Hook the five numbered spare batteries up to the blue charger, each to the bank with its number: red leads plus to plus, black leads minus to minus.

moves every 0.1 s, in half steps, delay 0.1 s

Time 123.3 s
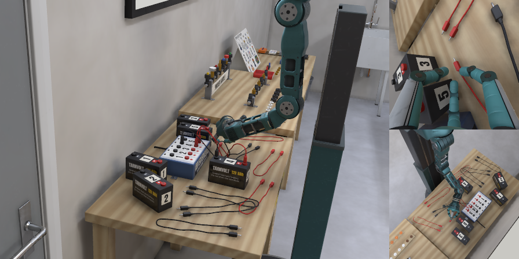C523 R543709723492574566509567426026t500478652i518511652m482511652e596638648

R498538534
R496540524
R497532512
R498518504
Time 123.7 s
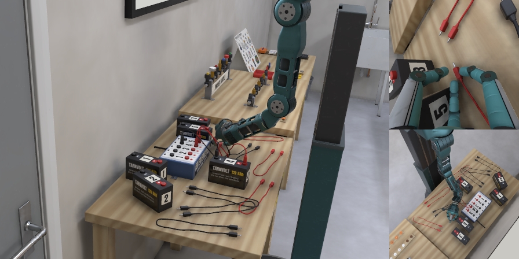C523 R543717729492574566509567426026t500478652i518511652m482511652e587639653

hold
Rm498501501
R503508499i502501502m498501502
Ri503502502
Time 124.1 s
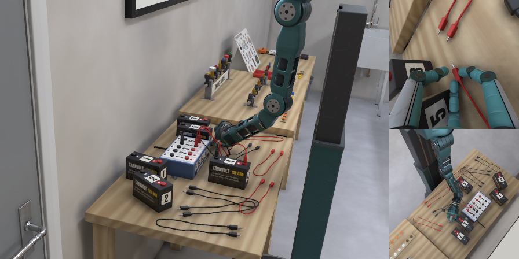C523 R543718729492574567508567427023t500478652i517510651m483510651e586639653

Rm497502502
Ri504502502m497502502
Rt500504500i499499501m501499501
Rt500505500i498499501m502499501
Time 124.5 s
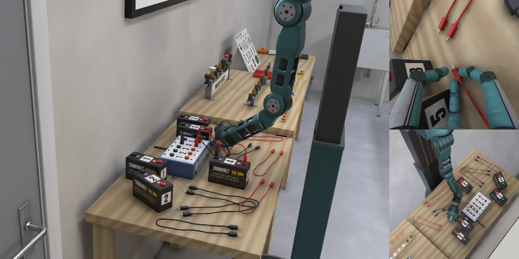C523 R543718729492574567508567427022t500479652i516509652m484509652e586639653

Ri498499501m503499501
Rt500505500i502501501m498501501
Rt500505500
Rt500505500
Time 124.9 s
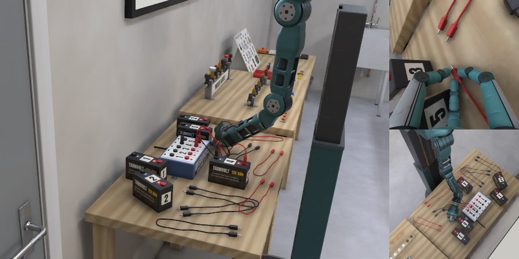C523 R543718729492574567508567427015t500484652i514508652m486508652e586639653

Rt500505500
Rt500505500
Rt500505500
Rt500501500i502501501m498501501
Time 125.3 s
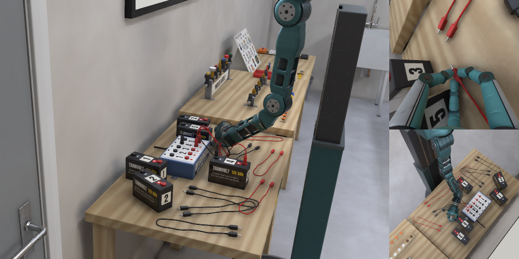C523 R543718729492574567508567426011t500491652i514508651m486508651e586639653

Rt500504497i496498498m504498498
Rt500505497i495497498m505497498
R503502499t500505497i494497498m506497498
R501494498t500506497i494497497m506497497
R501484498i492496497m508496497
R500474500t500505497i491495495m509495495
R500470500i489495494m510495495
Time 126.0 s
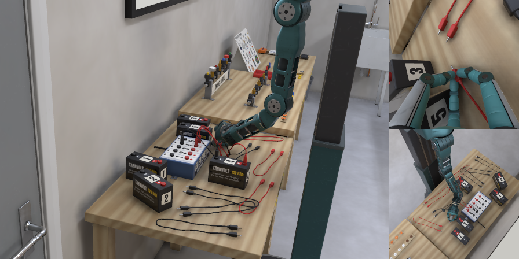C523 R543716729492574566509567426007t500495650i513508651m487507651e589639651

R502476501t500504498i488494493m511495494
R500484500i487494493m512494494
Rt500504498i486493492m513494493
Rt500505497i485493491m514493492
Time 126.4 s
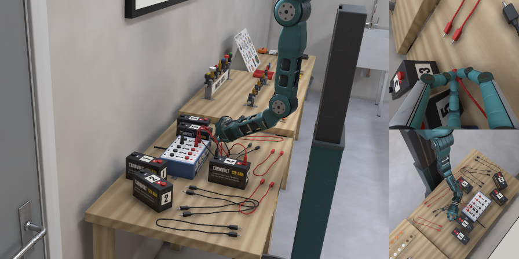C523 R543712729492574566508567426006t500496650i513507651m488507651e591639650

R500500500i485493491m515494492
Rt500505498i485493491m515494492
Rt500504498i484493491m515494492
Ri484493491m515494492
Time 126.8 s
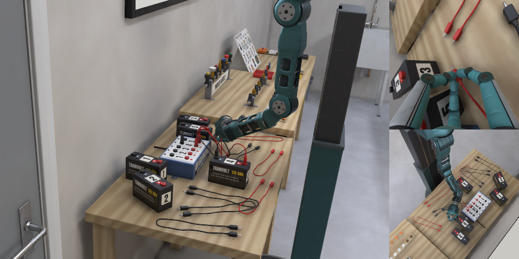C523 R543712729492574566509567426005t500496649i513507651m488507650e592639650

R503492497502496496500i484494491m515494492
R508474491505490485500i484494491m515495492
R511448485511482474500i484494491m516495491
R502418481516476468500i484494491m516495492
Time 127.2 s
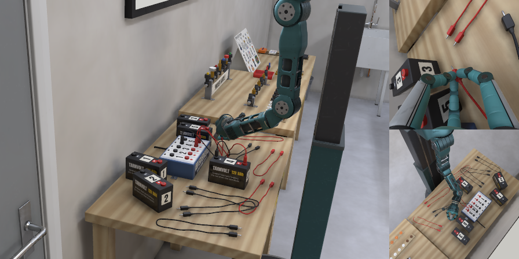C523 R544708728494573568517567428005t500496649i513507651m488507650e594638648

R486398481520476469500t500503499i483494491m516495492
R466394487518482479500i483494491m516495492
R450400495510492493500i483495491m516496492
R433408499496508509500i483495490m516496491
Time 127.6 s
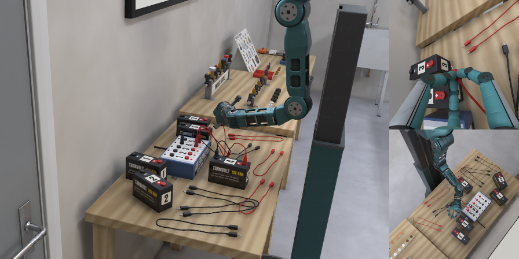C523 R540688725496566575538571441005t500496650i512507651m488507651e603637644

R431428503483522519500i483495490m517496491
R444460504467532521500i482495490m517496491
R463488506454540519500t500502499i482495490m517496491
R481508505447540516500i482495490m517496491
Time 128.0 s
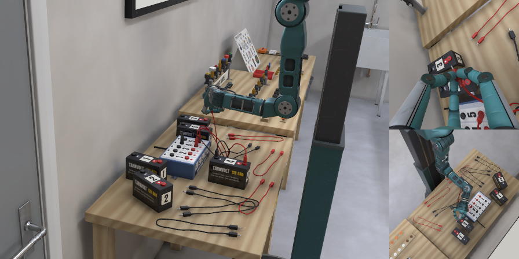C523 R527676725501579561515560421005t500496650i512507651m488507650e591639651

R492518503444538513500i482495490m517496491
R499522502441532509500i482495490m517496491
R499522502437526510500i482495489m518496490
R500516504434520511500i481495489m518496490
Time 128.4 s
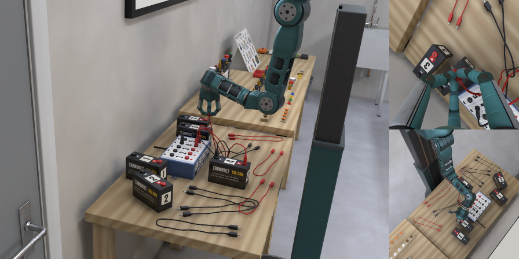C523 R526681724504597523490523403005t500496650i512507651m488507650e577638659

R499510506433514512500t500501499i481495489m518496490
R502502510434508517500i482495490m518496490
R505498509436504522500i482496491m518496491
R508498508437502525500t500501500i482496490m517497491
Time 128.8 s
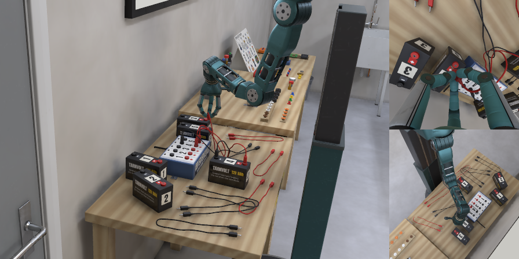C523 R527682725493597476484475405005t500495650i512507651m488507650e570635672

R505504504440500528500i482496490m517497491
R501514503447504531500i481495489m518496490
R500520500460506526500i481495489m518496490
R498520499480504515500i481495490m518497491
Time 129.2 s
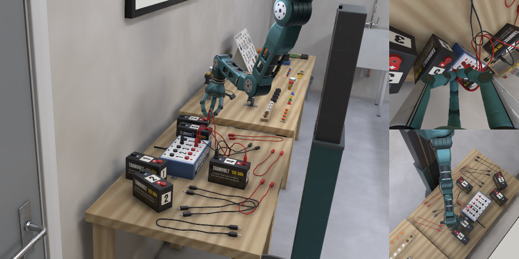C523 R527684724474578443491439421005t500495650i512507651m488507650e570631685

R498516499i482496490m518497491
R499510497500502500500i482496490m518497491
Ri481496490m518497491
Ri481496489m518497490
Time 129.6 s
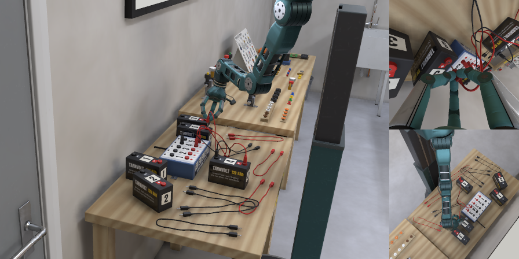C523 R526686724472576441491437423005t500495650i512507651m488507650e571630686

Ri481496489m518497490
Ri481496490m518497491
Ri482496490m517497491
R500504500i482496490m517497491
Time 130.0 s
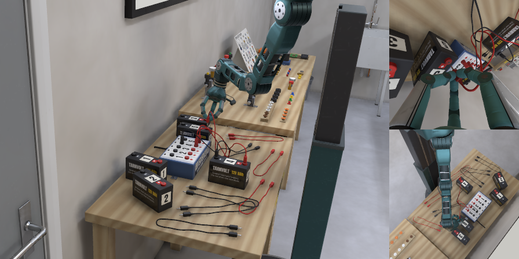C523 R527686724472576441491437423005t500495650i512507651m488507650e571630685

R503514503i482496490m518497491
R503522503i481496490m518497491
R503522503i481496490m518497491
R499518502i482496490m518497491
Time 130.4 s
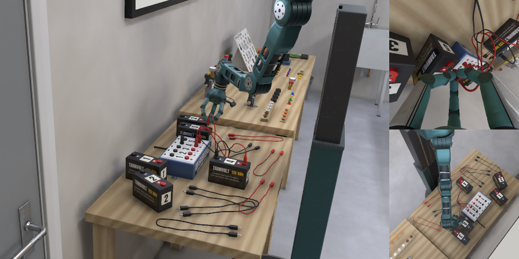C523 R527689724472576441491437423005t500495650i512507651m488507650e571630686

R500512500i481496490m518497491
Ri482496490m518497491
Rt500507495i488493493m512493493
R498504499
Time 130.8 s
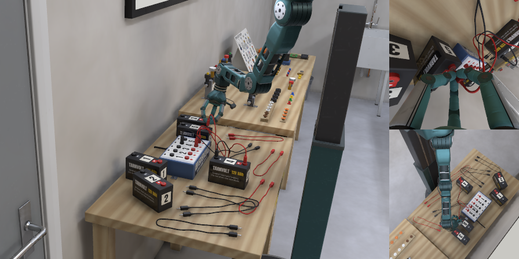C523 R527691725472576441491437423004t500496650i512507650m488507650e571630686

R498506499t500506496
R499506497t500504498i487493493
Rt500503499m513493493
R498506495
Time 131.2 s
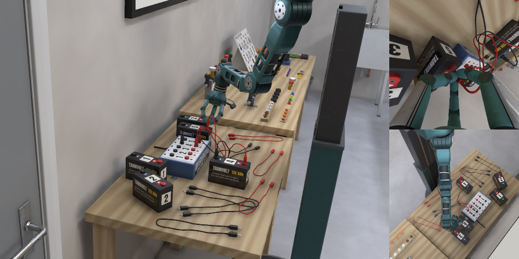C523 R527691725472576441491437423003t500499648i512507650m488507650e571630686

Ri487493493
Ri487493493
Ri487493493
Ri487493493
Ri486493493
R498508495i486493493m513493493
Ri486493493m514493493
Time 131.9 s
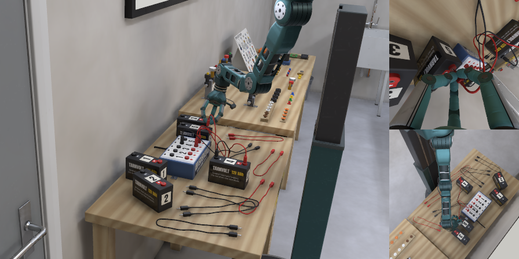C523 R527691725472576441491437423003t500499648i512507650m488507650e571630686

Ri486493493m514493493
Ri486493493m514493493
Ri486493492m514493492
R498510495i486493492m514494492
Rt500502499i486494493m514494492
R498506495i486494493m514494492
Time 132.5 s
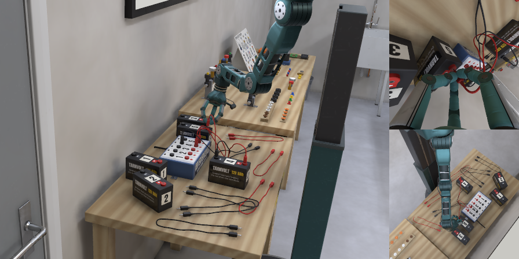C523 R527691725472576441491437423003t500499648i512507650m488507650e571630686

Ri486494493m514494493
Ri486494492m514494492
Ri486494492m514494492
Ri486494492m514494492
R498500499t500501499i491496496m509496496
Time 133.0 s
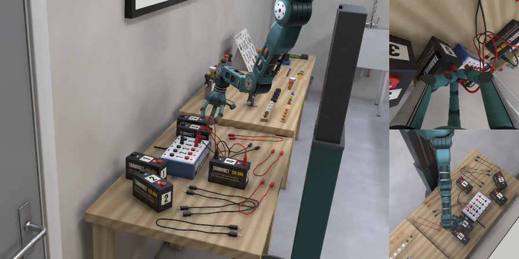C523 R527691725472576441491437423003t500499648i512507650m488507650e571630686

R499500497t500501500i498499500m502499500
R499500497t500499500i501500500m499500500
R501500498t500498500i501501500m499501500
R501496498506502496500t500497500i501501499m499501499
R500490496521508487500t500497500i502501499m498501499
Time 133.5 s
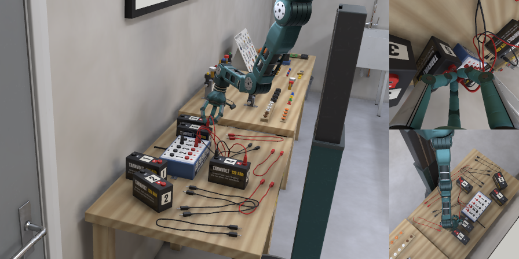C523 R527691725472576441491437423007t500497648i514508651m486508651e571631685

R497484492534514478500t500496500i504502500m497502499
R496480489542516473500i503502500
R497480488542516473500t500493501i502501501m498501501
R495480487542516473500t500490503
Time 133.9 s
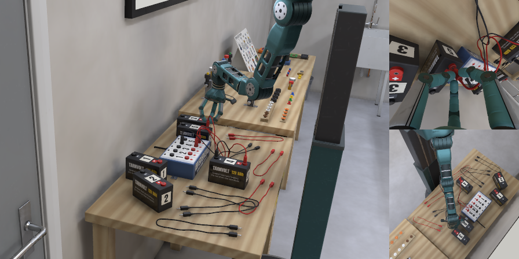C523 R527688724481592465475460412014t500493649i517510650m483510650e571635674

R494482489540516474500t500490503i500500502m500500502
R494482489542516473500t500493502
R494486489536514477500t500496501
R497492492521508487500
